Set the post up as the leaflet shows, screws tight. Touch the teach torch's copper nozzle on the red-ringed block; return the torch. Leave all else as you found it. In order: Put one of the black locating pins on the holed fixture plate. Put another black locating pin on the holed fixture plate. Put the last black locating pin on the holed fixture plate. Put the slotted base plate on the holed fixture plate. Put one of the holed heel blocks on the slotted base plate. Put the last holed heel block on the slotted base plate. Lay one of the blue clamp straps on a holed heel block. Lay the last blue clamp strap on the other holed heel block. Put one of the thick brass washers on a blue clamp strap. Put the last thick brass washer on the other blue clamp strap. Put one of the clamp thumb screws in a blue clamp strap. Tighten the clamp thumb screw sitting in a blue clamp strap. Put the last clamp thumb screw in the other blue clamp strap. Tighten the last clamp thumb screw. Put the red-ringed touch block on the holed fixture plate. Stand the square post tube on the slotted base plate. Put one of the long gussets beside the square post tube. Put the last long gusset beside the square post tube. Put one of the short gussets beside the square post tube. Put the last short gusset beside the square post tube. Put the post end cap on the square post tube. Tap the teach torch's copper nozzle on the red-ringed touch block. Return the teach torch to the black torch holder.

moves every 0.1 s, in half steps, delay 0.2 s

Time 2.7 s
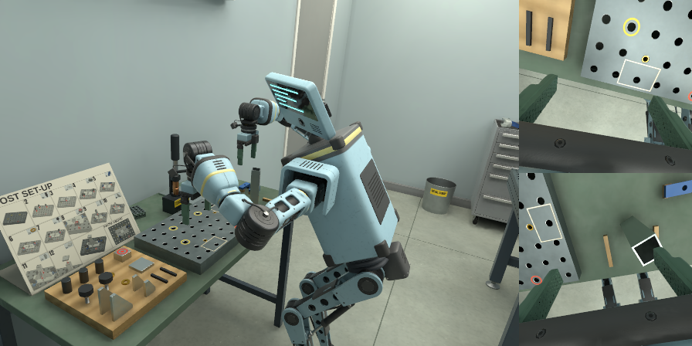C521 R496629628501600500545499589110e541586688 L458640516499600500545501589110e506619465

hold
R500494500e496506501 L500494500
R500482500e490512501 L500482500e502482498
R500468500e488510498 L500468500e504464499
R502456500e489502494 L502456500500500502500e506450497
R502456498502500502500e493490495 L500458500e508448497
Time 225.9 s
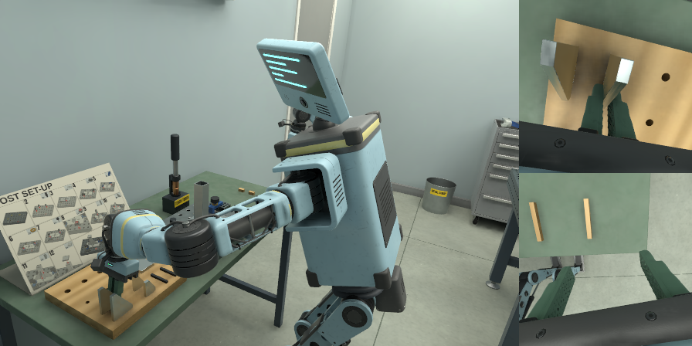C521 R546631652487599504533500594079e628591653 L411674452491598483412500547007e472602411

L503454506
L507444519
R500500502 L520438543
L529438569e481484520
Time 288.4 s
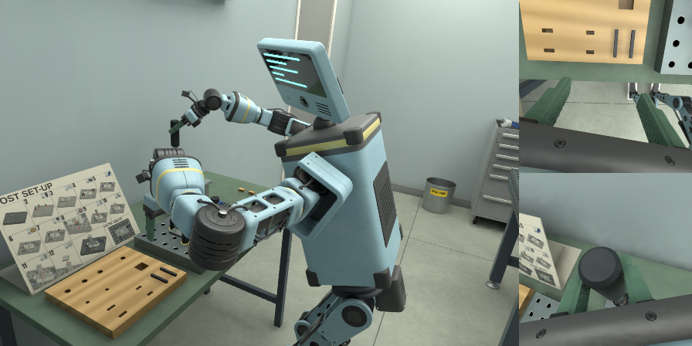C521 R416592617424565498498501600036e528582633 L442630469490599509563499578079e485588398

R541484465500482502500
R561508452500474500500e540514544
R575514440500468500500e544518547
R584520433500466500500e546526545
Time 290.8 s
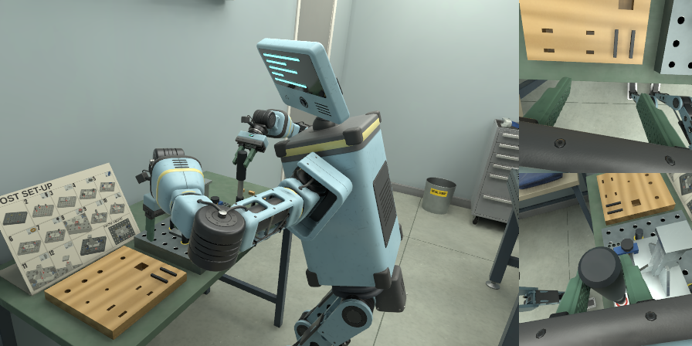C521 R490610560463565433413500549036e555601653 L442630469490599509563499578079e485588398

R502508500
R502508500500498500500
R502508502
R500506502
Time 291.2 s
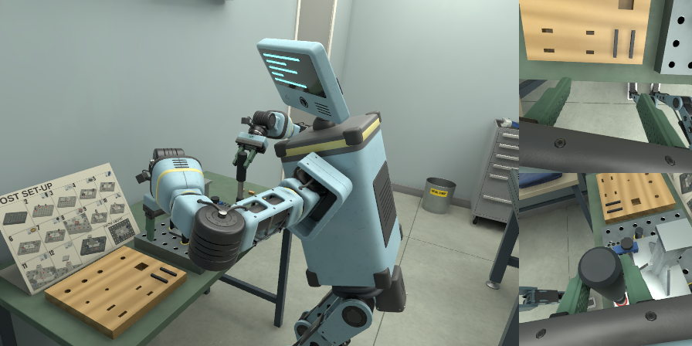C521 R490611560463565433413500549036e555602653 L442630469490599509563499578079e485588398

R500506500
R500506500
R500498500
hold
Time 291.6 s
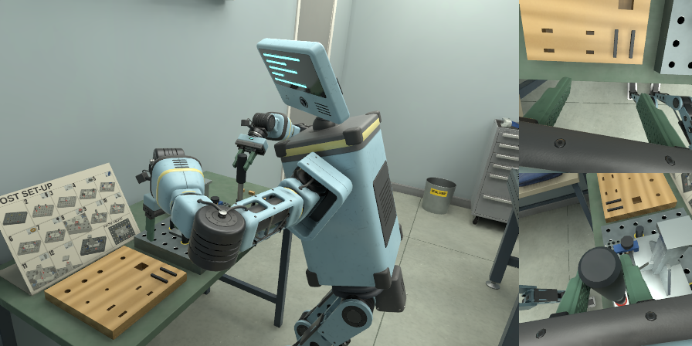C521 R490613560463565433412500548036e556603653 L442630469489599509563499578079e485588398

hold
hold
hold
hold
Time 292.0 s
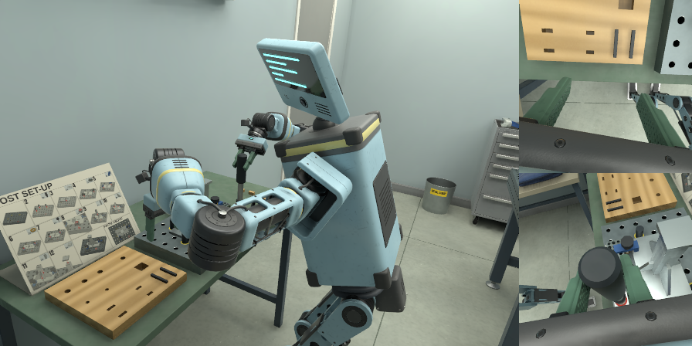C521 R490613560464565433412500548036e555603653 L442630469489599509563499578079e485588398

hold
R500500500
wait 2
R484474512500506500500
R464450527500514500500
R441446544500524500500
R424458556500530502500
R416464563500534502500
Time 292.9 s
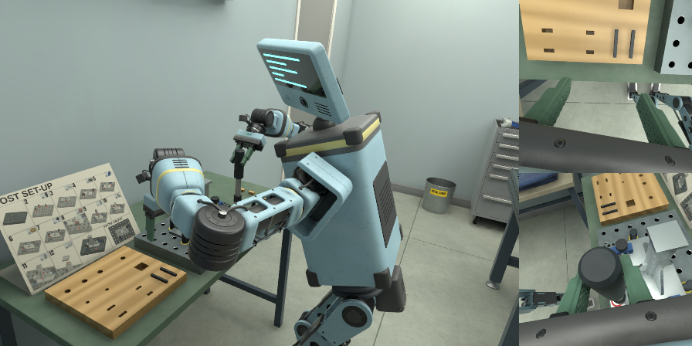C521 R483605566457565437418501557036e554599653 L442630469489599509563499578079e485588398

R416466565498536500500e485472494
R416466565500536500500e481470491
R416466565500534502500e478472487
R416466565500536502500e474472484
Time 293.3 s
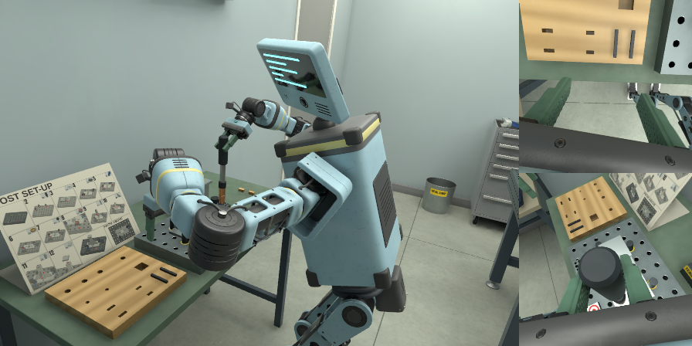C521 R466599578444565448433501574036e550593651 L442630470490599509563499578079e485588399

R416468565500536500500e472472482
R416470567500536500500
R418466567500536502500
R420468566500534502500
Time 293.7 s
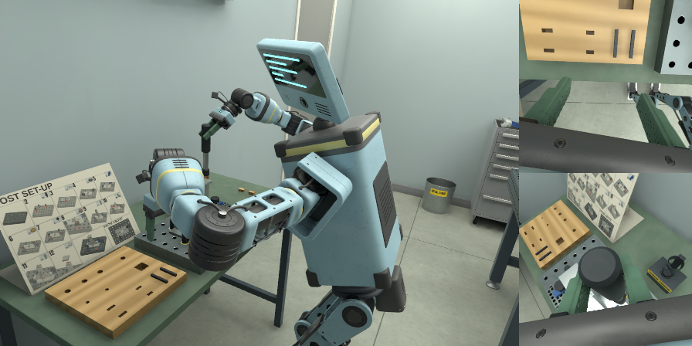C521 R445591594431565467457501590036e543587647 L442630470489599509563499578079e485588398

R420466566502534500500
R418470567502536500500e456462455
R420474564500536502500e456464451
R436492552500528502500e463480459
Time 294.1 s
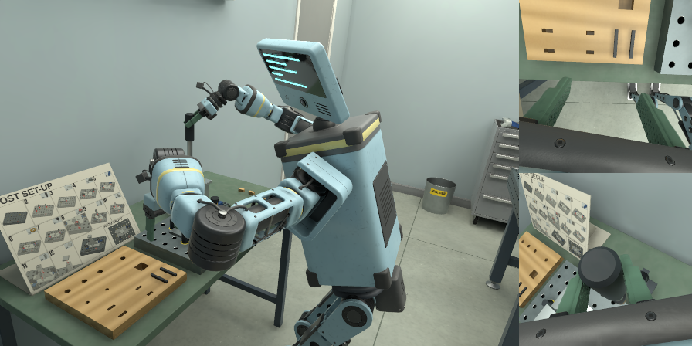C521 R429585606426565484479500598036e534581638 L442630470489599509563500578079e485588398

R456510538500520500500
R479512521502512500500
R495502505
hold
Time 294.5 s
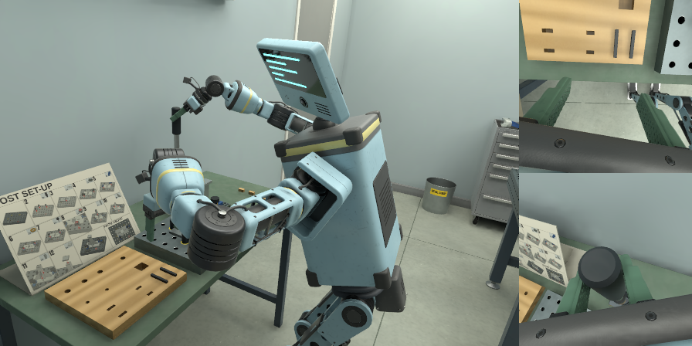C521 R416585617424565498498501600036e528578631 L442630469490599509563499578079e485588398

hold
hold
hold
R500504500
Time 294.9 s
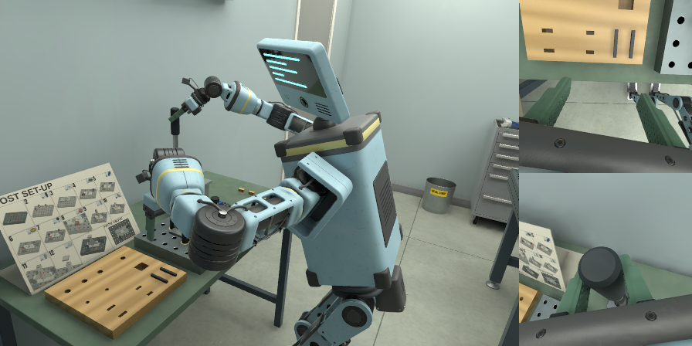C521 R416585617424565499499500600036e528578631 L442630469490599509563499578079e485588398

R500510498
R500514498498498502500
R500516498
R500522500
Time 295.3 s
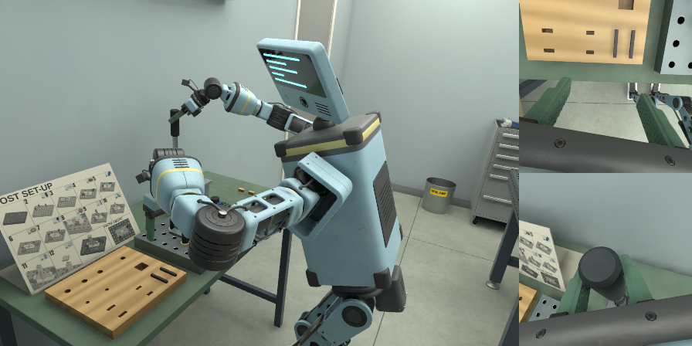C521 R416588616423564498498501600036e528580632 L442630469490599509563499578079e485588398

R500526500
R502528500
R502530500
R502538500
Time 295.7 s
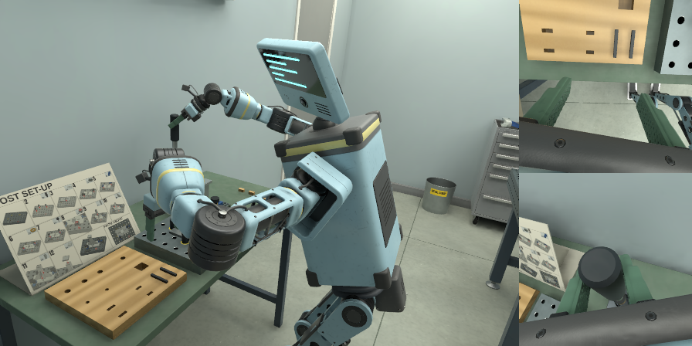C521 R416594617423564498498501600036e529583633 L442630469490599509563499578079e485588398

R500544498
R500550500e505522509
R500548500e507520509
R502540500
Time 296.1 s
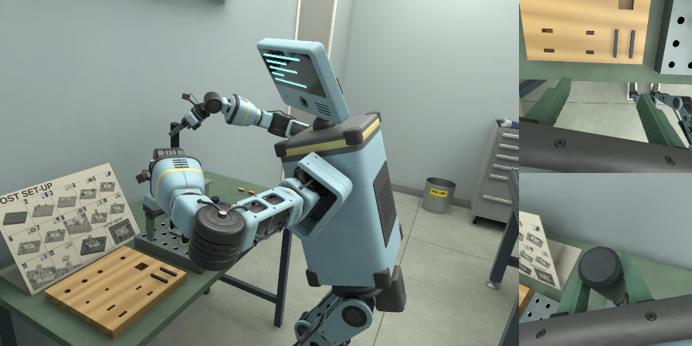C521 R416603616423564498498501600036e530589635 L442630470490599509563499578079e485588398

R502528498
R502514498
hold
hold
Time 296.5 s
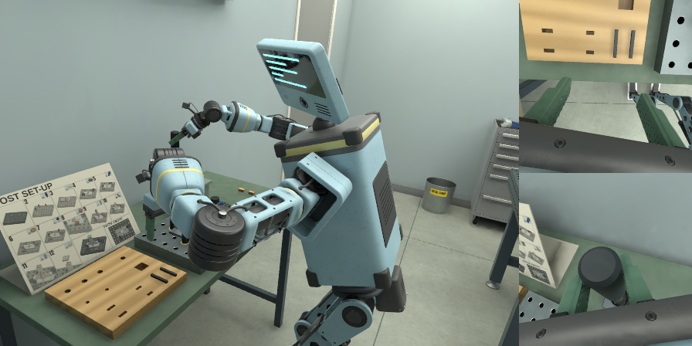C521 R416610616423564498498501600036e531592636 L442630470490599509563499578079e485588398

R500498500
hold
R500502500
R502506500
R502510500
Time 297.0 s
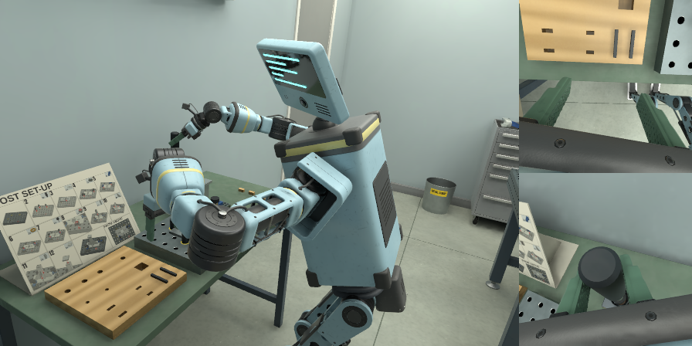C521 R416611616423564498498501600036e531592636 L442630469490599509563499578079e485588398

R502510500
R502510500
R502508500
hold
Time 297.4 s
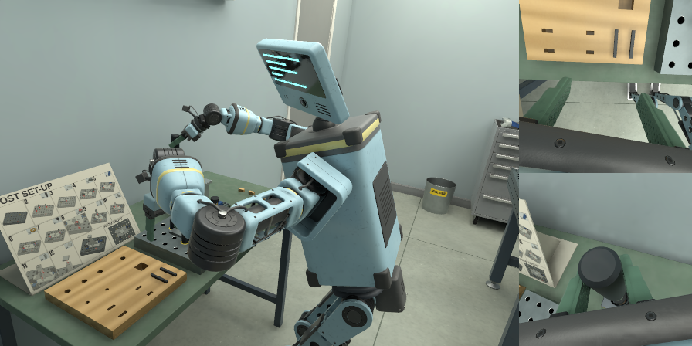C521 R416613616423564498498501600036e531594637 L442630469490599509563499578079e485588398

R500498500
hold
hold
hold
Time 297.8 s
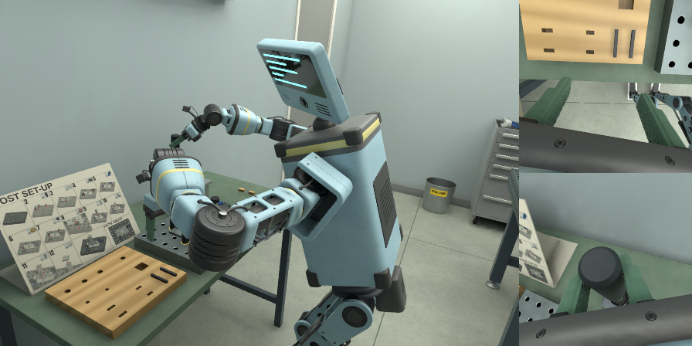C521 R416613616423564498498501600036e531594637 L442630469490599509563499578079e485588398

hold
hold
R500500500500500500512
hold
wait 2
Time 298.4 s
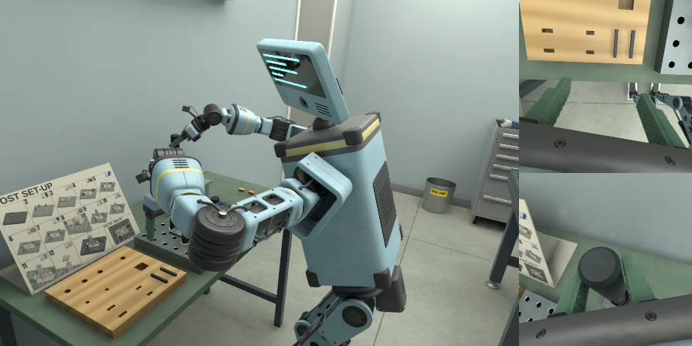C521 R416613616423564498498501600048e531594636 L442630469489599509563499578079e485588398

R500494500
R500470500
R500442498500500498500
R500418498500502498500
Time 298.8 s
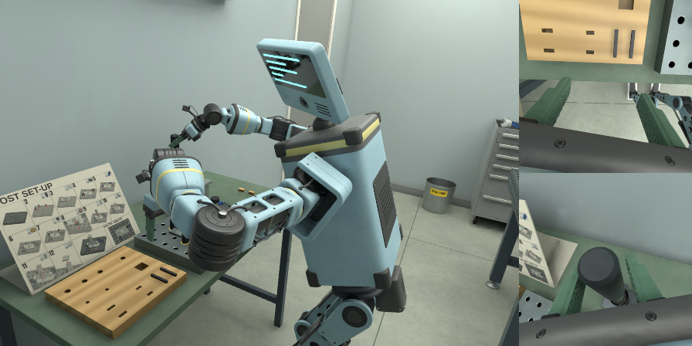C521 R416610617423564498498501600048e531592636 L442630470490599509563499578079e485588398

R510414501501502496503
R541436512501504490500
R572464522500508486503e540468534
R591490529498508484500
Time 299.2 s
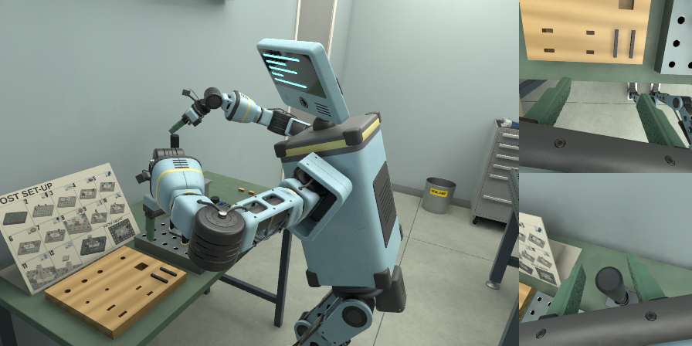C521 R420594617426567500500500600051e530583635 L442630469490599509563499578079e485588398

R599506528500506484503
R599514528500506486500
R599514528498508486503
R601514526498508484500
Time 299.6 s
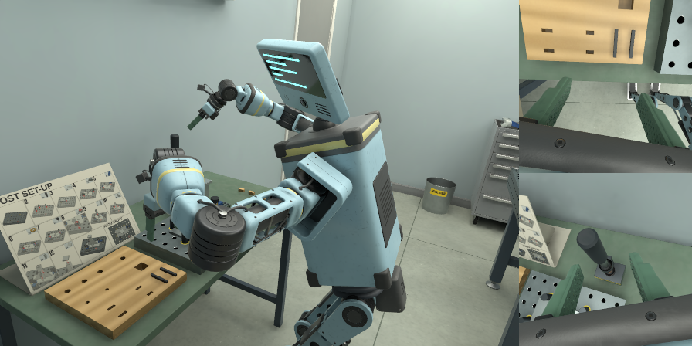C521 R443594624435576504506500600060e543582646 L442630469490599509563499578079e485588398

R601514528498506484503e568498536
R599516528498506486500e570496532
R601516528498506486504
R601516526498506484500
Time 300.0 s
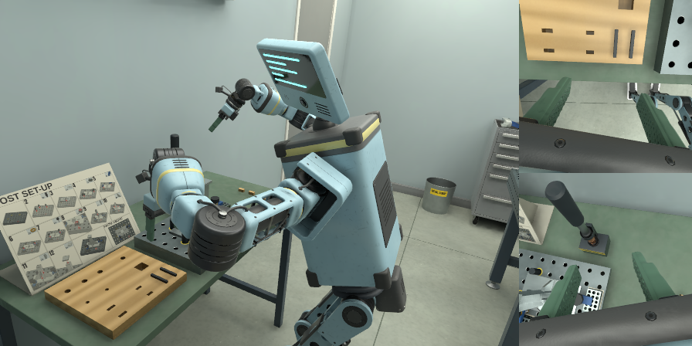C521 R465596631443582507511500599067e558582655 L442630469489599509563499578079e485588398

R599516526496506483500
R599522526496508483500
R589534525498508484503
R562546517498506486500
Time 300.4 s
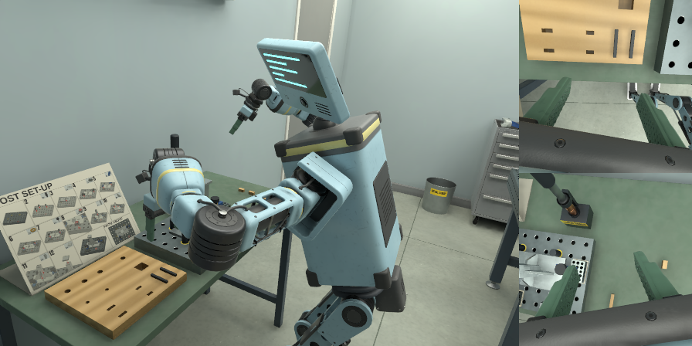C521 R484599636452588508516500599067e574583660 L442630469490599509563499578079e485588398

R535546509497504490500
R516526504499502494500
R504508501
hold
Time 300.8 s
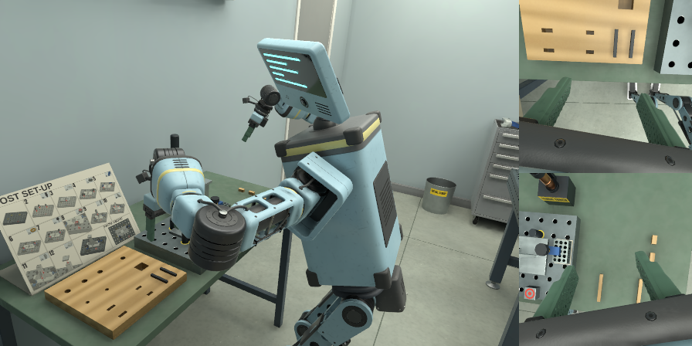C521 R494607639459591508519500598070e582586661 L442630469490599509563499578079e485588398

hold
hold
hold
hold
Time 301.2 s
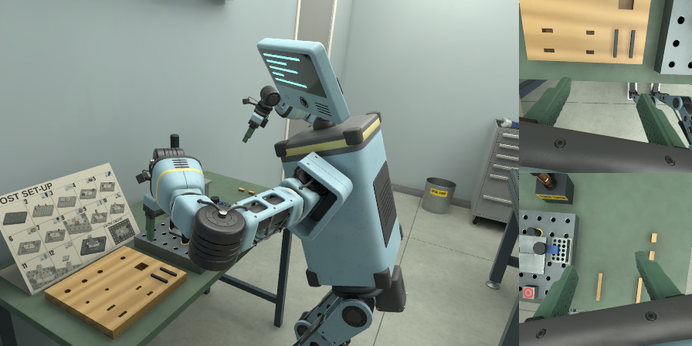C521 R494608638460591508519499598070e582586661 L442630469489599509563499578079e485588398

hold
hold
hold
hold
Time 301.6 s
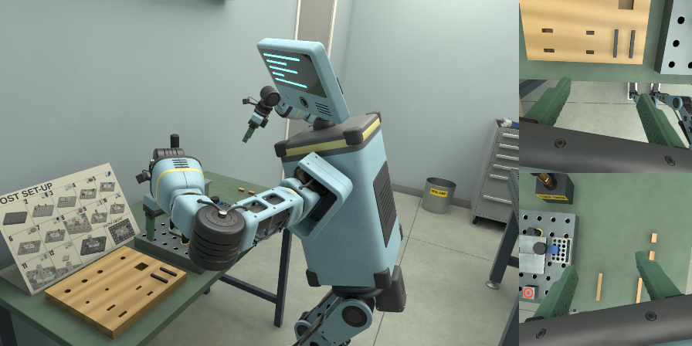C521 R494607638460591508519500598070e582586661 L442630469489599509563499578079e485588398

hold
hold
hold
hold
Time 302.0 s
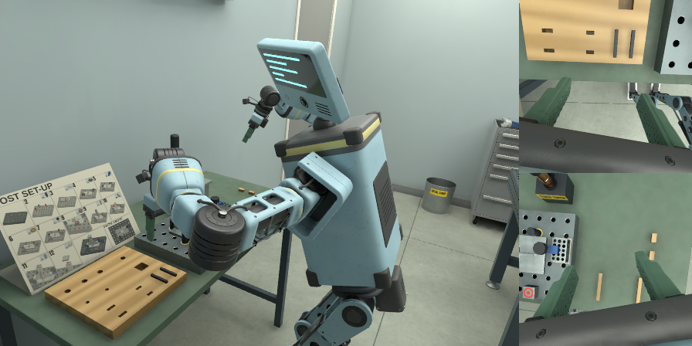C521 R494607638460591508519500598070e582586661 L442630469490599509563499578079e485588398

done
